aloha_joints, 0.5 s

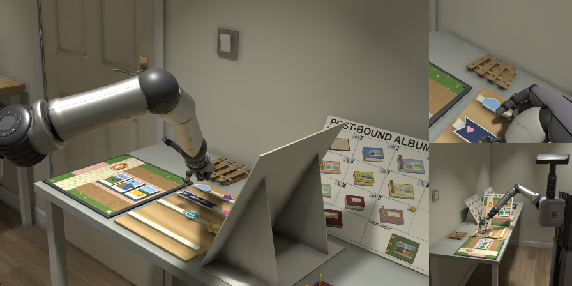R joints 133 55 6 95 13 0 -35, 549 -320 873, 16 43 -89, 94 -35 0, 24, tips 13 14 104, 12 64 105, 5 37 63, -8 34 56. Torso joints 760. Base. Camera -723 -888 1509, 87 35 -35, 38 -92 3
[2.318, 0.960, 0.098, 1.661, 0.230, -0.007, -0.617, 0.29, 0.013, 0.014, 0.104, 0.012, 0.064, 0.105, 0.005, 0.037, 0.063, -0.008, 0.034, 0.056, 0.760, 0.000, 0.000, 0.000]

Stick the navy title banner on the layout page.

[2.351, 1.031, 0.044, 1.615, 0.188, -0.077, -0.651, 0.30, 0.012, 0.014, 0.104, 0.012, 0.064, 0.105, 0.005, 0.037, 0.062, -0.009, 0.034, 0.055, 0.760, 0.000, 0.000, 0.000]
